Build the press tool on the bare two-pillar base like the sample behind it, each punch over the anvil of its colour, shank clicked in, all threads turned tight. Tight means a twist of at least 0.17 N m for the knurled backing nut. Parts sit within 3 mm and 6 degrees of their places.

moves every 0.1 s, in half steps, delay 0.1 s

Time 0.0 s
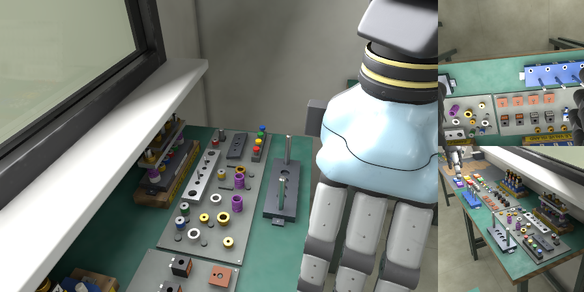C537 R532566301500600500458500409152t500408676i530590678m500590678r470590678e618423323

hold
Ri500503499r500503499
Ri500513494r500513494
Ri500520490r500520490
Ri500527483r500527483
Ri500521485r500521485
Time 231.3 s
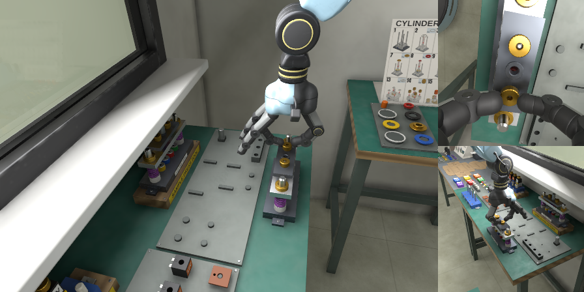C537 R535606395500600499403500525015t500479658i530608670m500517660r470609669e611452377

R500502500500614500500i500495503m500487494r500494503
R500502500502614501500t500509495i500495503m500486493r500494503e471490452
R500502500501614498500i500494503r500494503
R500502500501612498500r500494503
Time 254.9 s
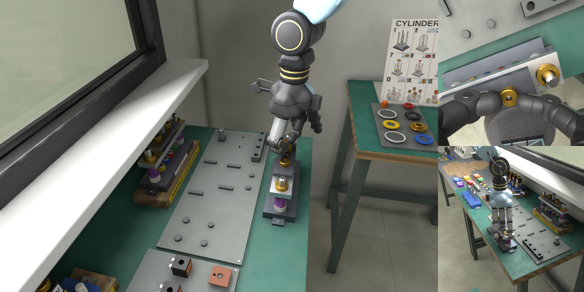C537 R536607395500600500567500574014t500479658i530601673m500516661r470608670e595449351

R500502500500538500500t500519488i500497501m500471480r500502498
R498502499500526500500
R498502499501518498500
R500500500500496500500t500520487i500498501m500469479r500505497
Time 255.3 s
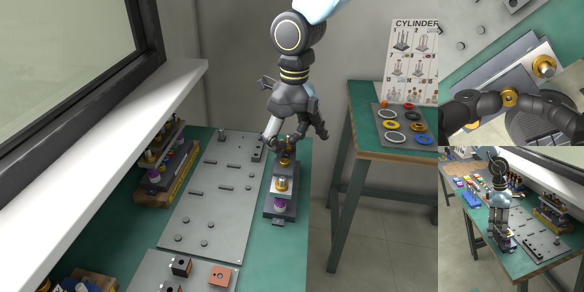C537 R536607395500600500582500557014t500479658i530598675m500516661r470604673e593449348

hold
hold
hold
Ri500498501
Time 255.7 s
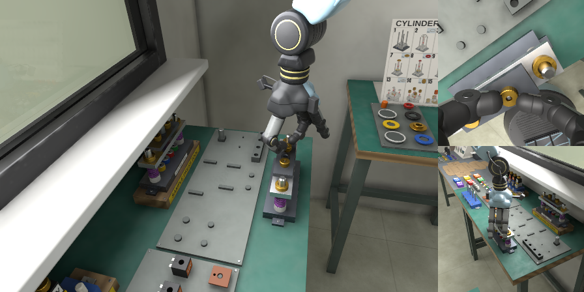C537 R536607395500600500580500560014t500479659i530596675m500516661r470608670e593449348

Rt500515491i500499501m500477486
R500498500t500505498i500501500m500493497
R500496500t500499500i500501499m500500501
R500492500m500501500
R496488503500496500500m500500499
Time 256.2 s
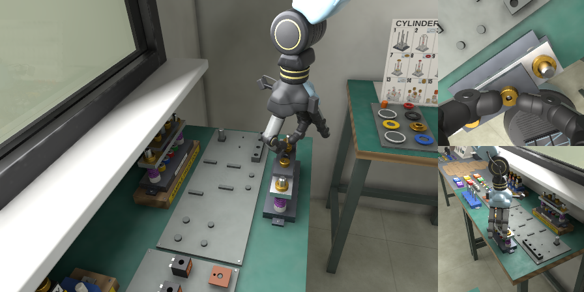C537 R536606395500600500580500560014t500478659i530596676m500516662r470608670e593449348

R487488511500484500500m500501500
R476492523501468498500t500498500i500511494m500504500r500506495
R467498536501450498500t500495500i500516491m500507500r500511492
R457502545500438500500t500496499i500521487m500507499
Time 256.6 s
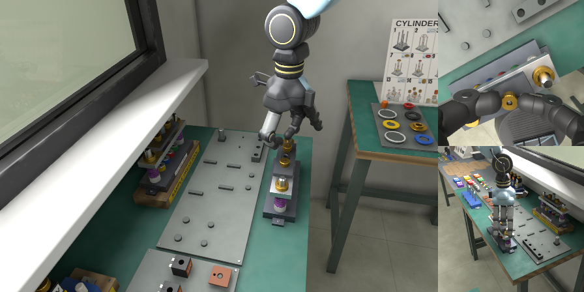C537 R532604398501600500571499571018t500477659i530602672m500518661r470610669e593449349

R451508553500428500500i500516490m500504499r500508494
R444512561500420500500i500512491r500505496
R441518566502416501500i500506495r500505496
R440520572501416503500r500505495
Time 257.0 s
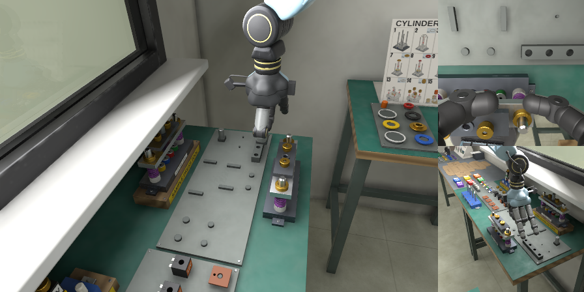C537 R522606409501600501526499597026t500474657i530622660m500523660r470619662e592457359

R439524574501416503500i500505496r500505495
R438526576502414501500r500505496
R439528574502414501500i500503497r500505496e496588571
R440528572501414503500r500505496
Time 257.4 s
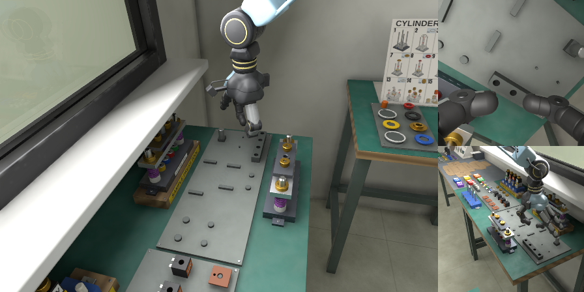C537 R510611424501600501467499594026t500474657i530624657m500523660r470622659e590471373

R443528571501416503500
R446528566501418503500t500501500
R453526557501426503500
R462524550501434503500
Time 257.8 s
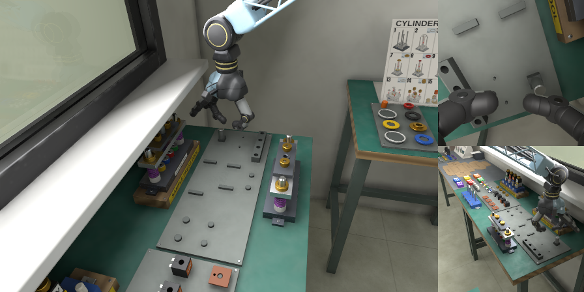C537 R499616438499600501420499560026t500474657i530624657m500523660r470625657e589491385

R469520540501446503500
R473518529501458503500
R484514516502476501500
R493508505
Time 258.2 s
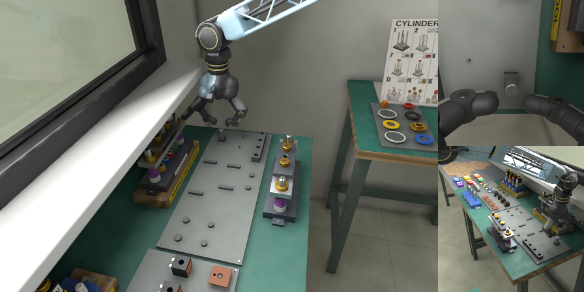C537 R493620446498600500404498529026t500474657i530624657m500523660r470625657e587508390

hold
R501500498
hold
hold
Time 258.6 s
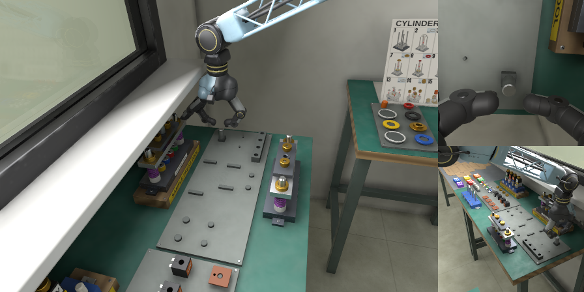C537 R493621446498600501404498528026t500474657i530624657m500523660r470625657e586510390

R500502500
R500512500
R501524498
R501532498
R501534498
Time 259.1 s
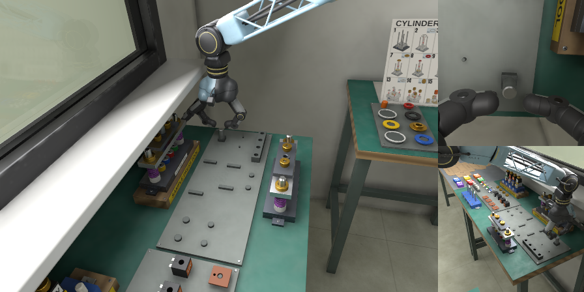C537 R493623446498600501404498528026t500474657i530624657m500523660r470625657e586511390

R501528498
R500520500501500503500t500501500m500498500
R500512500t500505500m500495500
R500508500
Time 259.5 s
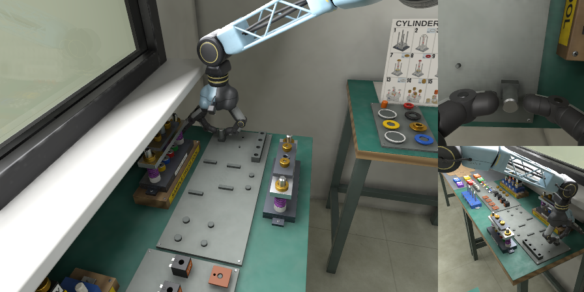C537 R493629446498600501404497528025t500475657i530624657m500523660r470625657e585514390

Rm500495500
Rt500503500m500495500
Rt500498500m500495500
Rt500500499m500497498r500499501
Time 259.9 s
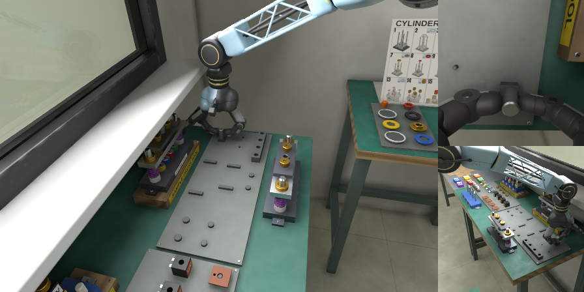C537 R493630446497600501404497528016t500479658i530624657m500518660r470625657e585515390

Rt500506497i500495505m500490494r500494505
R500496500t500511494i500493506m500484490r500493506
R500490500t500512494i500493506m500482490r500493506
R500480500t500513494i500492506m500481490r500492506
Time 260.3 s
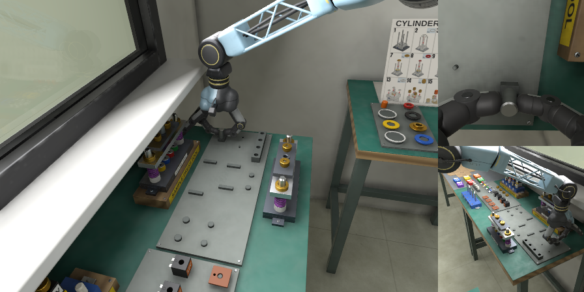C537 R493630446497600501404497528012t500479657i530621661m500515659r470620660e586515390

R502472501i500492506r500492506
R510466490500502500500i500492506r500492506
R526462473498504499500i500492505m500481489r500492505
R543458450498506499500i500493505r500492505
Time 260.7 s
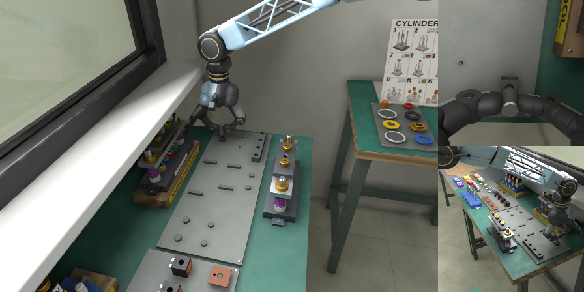C537 R493626445497600501404497528011t500480657i530611668m500515660r470612668e586510390

R555456437501508498500
R558454422501506498500i500496502r500494503e537378482
R560452407498504499500i500502499
R561450397498502499500i500502498r500495502
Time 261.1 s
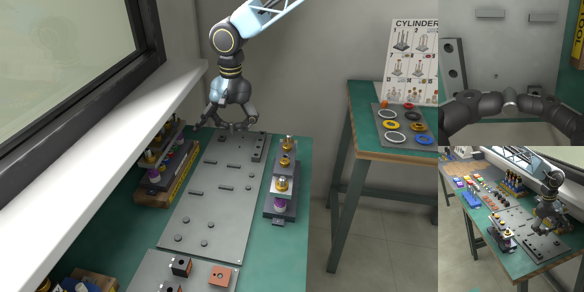C537 R503617433497600502405497532011t500480657i530604673m500515659r470603673e592487387

R560450389i500499500r500495502
R558450386499498497500
R558456388497496496500i500495502r500496502
R559462396497494496500i500495503
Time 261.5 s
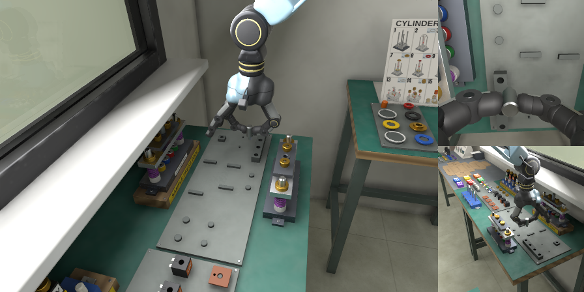C537 R515608412497600502406496533011t500480657i530604672m500515659r470597675e600464378

R559470404498494499500i500495503
R559480421498494499500
R558492443
R546502466
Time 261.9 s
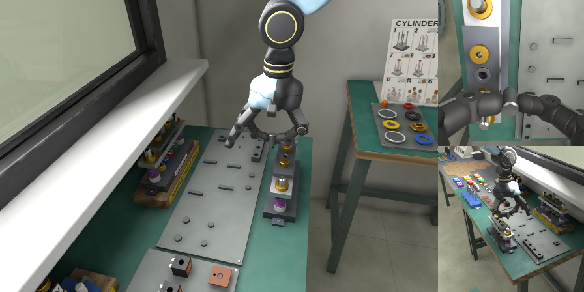C537 R527601392497600502404497529011t500480657i530598675m500515659r470594677e606449368

R525508484499498497500
R507506495
R500504500
hold
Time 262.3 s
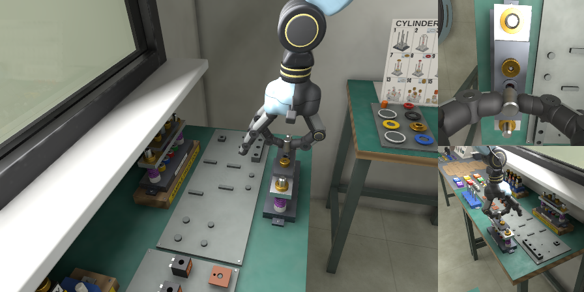C537 R533602388498600501404498528011t500480657i530597676m500515659r470594677e608446366

hold
hold
R500502500t500515492i500501499m500475484r500501499
R499504502499500502500t500518489m500471480
R497506501498500504500t500519489i500500499m500470480
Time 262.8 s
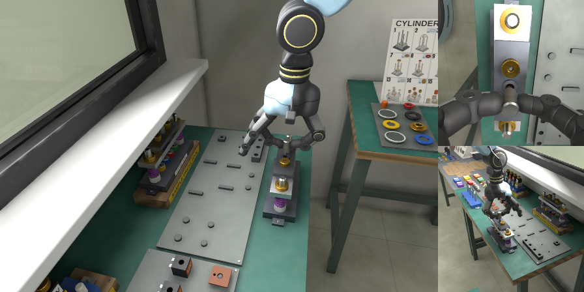C537 R533602388498600501404498528011t500481657i530597676m500515659r470594677e608446367

R499508502i500498500
R500508500i500497501
R501510498
R500510500m500469479
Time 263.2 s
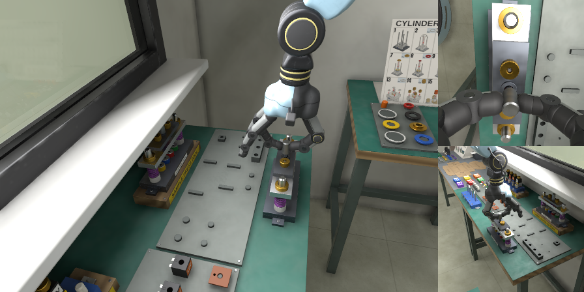C537 R533604388497600500404497528011t500481657i530596676m500515660r470595676e608447368

R500498500
hold
hold
hold
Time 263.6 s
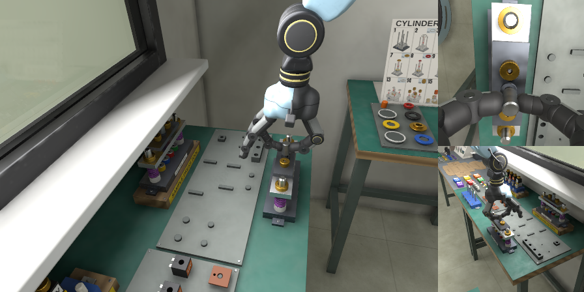C537 R533604388497600500404497528011t500481657i530595676m500515660r470595676e607447368

hold
hold
R500496500
R500492500
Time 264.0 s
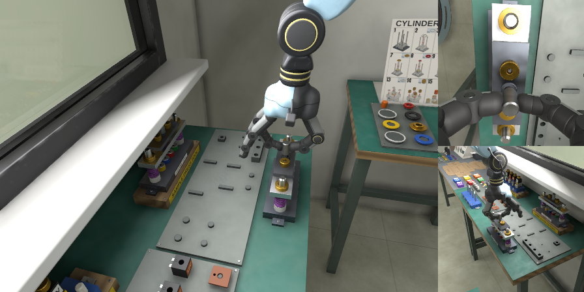C537 R532604388497600500404497528011t500481657i530595676m500515660r470595676e607447368

hold
hold
hold
hold
R502500501502500501500
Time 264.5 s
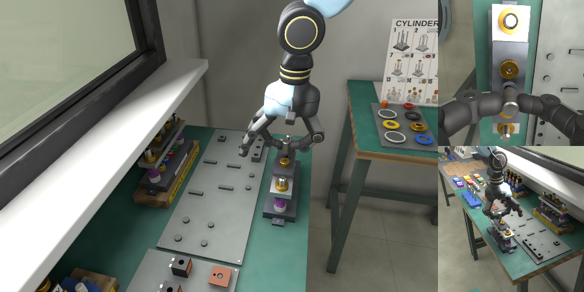C537 R532603388497600500404497528011t500481657i530595676m500515660r470595676e608447368

R502502501
R503506499
R501508498
R500508500
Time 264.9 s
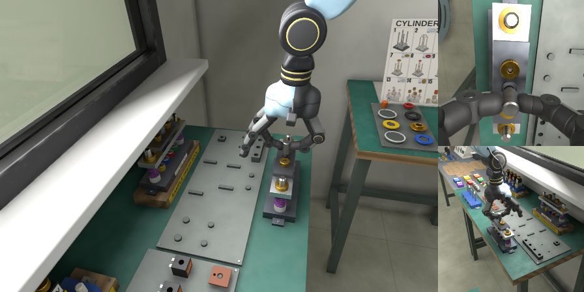C537 R533604388496600501404496528011t500481657i530595676m500515660r470595676e608447367

R500508500
R500508500
R500508500
hold
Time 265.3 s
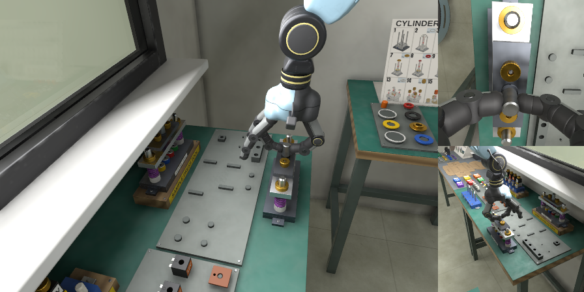C537 R533606388496600501404496528011t500481657i530595676m500515660r470595676e607448367

hold
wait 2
R500502500
R498504499
R499508497
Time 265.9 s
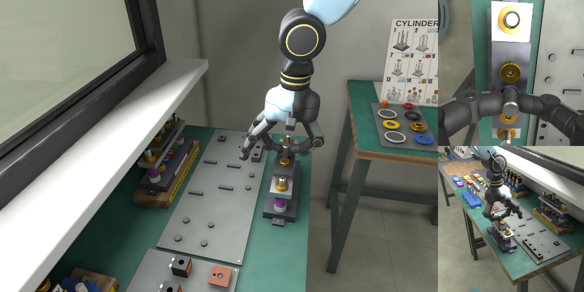C537 R533606388496600501404496528011t500481657i530595676m500515660r470595676e606448368

R501512498
R501516498498500499500
R501520498
R501526498
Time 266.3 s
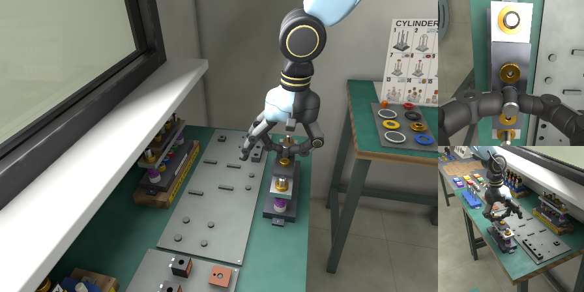C537 R533607388496600501404496528011t500481657i530595676m500515659r470595676e606448368

R501530498
R501532498
R501536498
R501540498
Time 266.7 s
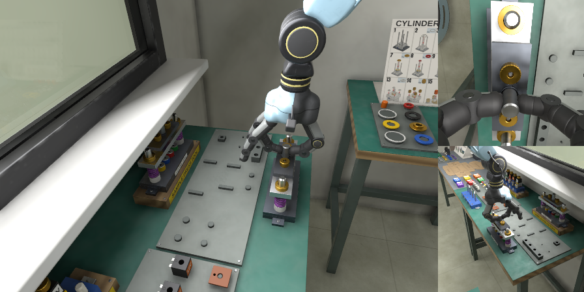C537 R533607388496600501404496528012t500480655i530595676m500515658r470595676e606449368

R497502501500500500500m500470482r500499501
R498500499
hold
hold
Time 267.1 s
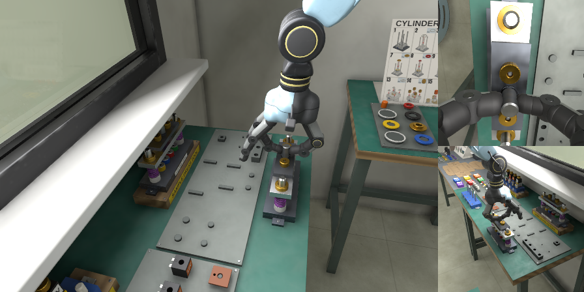C537 R532607388496600501404496528011t500480656i530595676m500515659r470595676e606449368

Rm500470479
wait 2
R501502498
R501498498
hold
